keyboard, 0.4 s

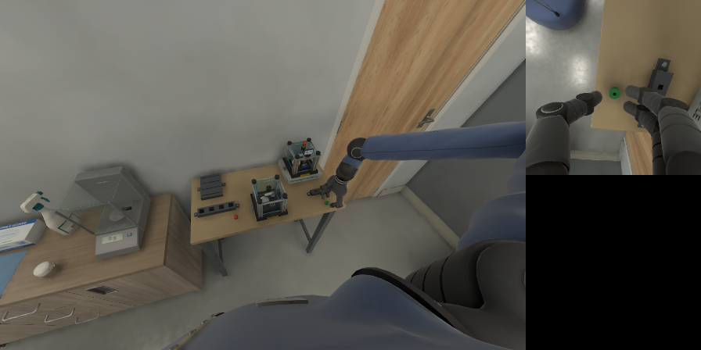R 353 805 535, -2 100 6, -34 -6 94, 36, tips 0 -30 176, 15 28 178, -15 29 178. Base. Head -14 48. Camera 850, 0 75 67, 100 0 0

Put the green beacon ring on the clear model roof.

> d1 f19 w1 x23 thumb 0 12 -2 index 0 -9 -2 middle 0 -10 -2
